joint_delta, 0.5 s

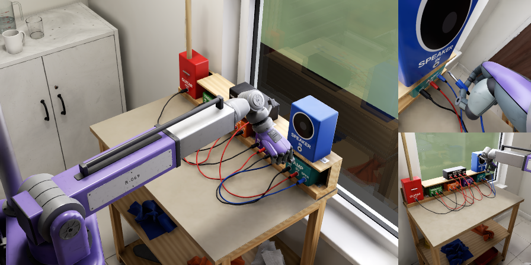R joints -24 90 194 -35 -83 91, 748 206 985, 9 8 -99, 47 -88 -3, 0, tips 21 37 104, 19 58 104, 7 33 70, -8 29 64, -17 31 57. Torso joints 683. Base. Camera 146 -916 2053, 23 76 -61, 96 -29 0

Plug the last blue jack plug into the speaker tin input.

R508495484513573471500t501525478i506478483m500500501r500500499l501500501 B500500500
